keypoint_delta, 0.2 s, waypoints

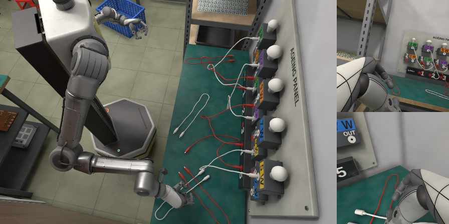R 70 997 98, 56 74 37, 55 0 -83, 11, tips 17 32 122, 18 71 123, 7 47 80, -11 43 71. L -174 928 981, 48 52 -71, -86 43 -27, 11, tips 17 -32 122, 18 -70 124, 7 -47 80, -11 -44 71. Base. Camera 1868, -2 90 45, 100 2 0

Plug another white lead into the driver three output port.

R510504507497500504502500496t500500500i500500500m500500500r500500500 L500500500496502499504498501t500500500i500500499m500500500r500500500 B500500500
